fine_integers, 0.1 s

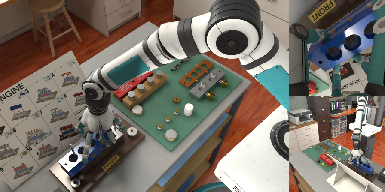R 521 376 95, -2 14 -99, 99 16 1, 61, tips 0 -39 145, 91 -34 144, 22 31 146, -23 30 145, -89 -29 145. Base. Camera 43 588 951, 47 -41 -78, -65 -76 1
52123,37570,9513,-19714,-23090,-1443,6065,0,-3925,14526,9115,-3370,14350,2178,3150,14570,-2277,2970,14472,-8916,-2925,14482,0,0,0

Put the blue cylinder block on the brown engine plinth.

52068,37562,10329,-19727,-23080,-1437,5975,0,-3792,14531,9068,-3333,14385,2171,3084,14573,-2249,2923,14479,-8960,-2945,14483,1,0,-1
